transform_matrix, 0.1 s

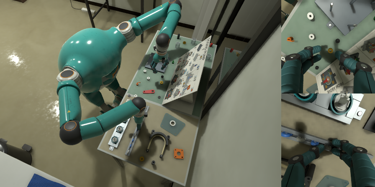R 470 -140 31, 0 0 -100, -60 80 0, 16, tips 0 -17 145, 12 17 147, -12 16 146. L 375 204 112, 0 0 -100, 55 84 0, 30, tips 0 24 145, 12 -23 147, -12 -23 147. Base. Camera 690 -416 965, -30 41 -86, 81 59 0
right matrix: -0.796 -0.605 0.001 0.470 -0.605 0.796 -0.004 -0.140 0.001 -0.004 -1.000 0.031; gripper: 0.016; thumb: 0.000 -0.017 0.145; index: 0.012 0.017 0.147; middle: -0.012 0.016 0.146
left matrix: -0.837 0.548 0.003 0.375 0.548 0.837 -0.002 0.204 -0.004 0.000 -1.000 0.112; gripper: 0.030; thumb: 0.000 0.024 0.145; index: 0.012 -0.023 0.147; middle: -0.012 -0.023 0.147
base: 0.000 0.000 0.000

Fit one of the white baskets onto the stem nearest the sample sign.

right matrix: -0.796 -0.605 0.002 0.470 -0.605 0.796 -0.004 -0.140 0.001 -0.004 -1.000 0.028; gripper: 0.017; thumb: 0.000 -0.017 0.146; middle: -0.012 0.016 0.147
left matrix: -0.836 0.548 0.003 0.375 0.548 0.836 -0.002 0.205 -0.004 0.000 -1.000 0.112; thumb: 0.000 0.024 0.146
